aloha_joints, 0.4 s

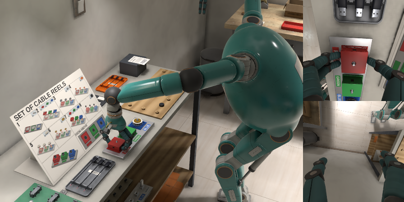R joints -61 99 115 97 110 -115 -75, 334 -508 275, 0 0 -100, 0 100 0, 126, tips 0 -75 146, 12 74 147, -12 74 147. L joints 117 92 -111 68 -65 73 -17, 524 559 28, -1 -1 -100, 98 -21 -1, 59, tips 0 39 137, 12 -37 138, -12 -37 138. Torso joints 374. Base. Camera 58 1808 1058, 21 -82 -53, -97 -25 0
[2.050, 1.598, -1.945, 1.194, -1.139, 1.266, -0.298, 0.47, 0.000, 0.039, 0.137, 0.012, -0.037, 0.138, -0.012, -0.037, 0.138, -1.059, 1.722, 2.013, 1.692, 1.922, -2.012, -1.316, 1.00, 0.000, -0.075, 0.146, 0.012, 0.074, 0.147, -0.012, 0.074, 0.147, 0.374, 0.000, 0.000, 0.000]

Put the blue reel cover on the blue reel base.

[2.119, 1.650, -1.926, 1.345, -1.203, 1.303, -0.173, 0.48, 0.000, 0.039, 0.137, 0.012, -0.038, 0.139, -0.012, -0.038, 0.139, -1.059, 1.721, 2.013, 1.692, 1.922, -2.011, -1.316, 1.00, 0.000, -0.075, 0.146, 0.012, 0.074, 0.147, -0.012, 0.074, 0.147, 0.374, 0.000, 0.000, 0.000]
